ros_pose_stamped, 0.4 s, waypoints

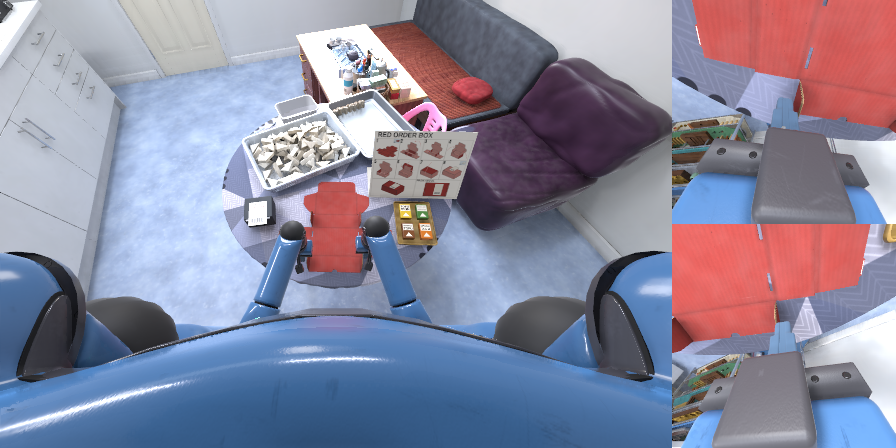R 394 -115 89, 1 1 -100, 1 -100 -1, 0. L 392 131 57, 0 0 -100, -3 -100 0, 0. Base. Head 0 62. Camera 95 0 897, 47 0 -88, 0 -100 0
right_pose: {position: {x: 0.3940, y: -0.1148, z: 0.0886}, orientation: {x: -1.000, y: -0.007, z: -0.006, w: 0.006}}
right_gripper: {position: 0.0000}
left_pose: {position: {x: 0.3924, y: 0.1312, z: 0.0571}, orientation: {x: 1.000, y: -0.013, z: -0.001, w: 0.000}}
left_gripper: {position: 0.0000}
base: {forward: 0.0000, left: 0.0000, turn_left: 0.000}
head: {pan: -0.001, tilt: 1.082}

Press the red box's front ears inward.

right_pose: {position: {x: 0.4202, y: -0.0885, z: 0.0899}, orientation: {x: -0.988, y: -0.146, z: -0.037, w: 0.034}}
right_gripper: {position: 0.0400}
left_pose: {position: {x: 0.3727, y: 0.1333, z: 0.0527}, orientation: {x: 1.000, y: -0.013, z: -0.001, w: 0.000}}
left_gripper: {position: 0.0001}
base: {forward: -0.0001, left: 0.0000, turn_left: 0.000}
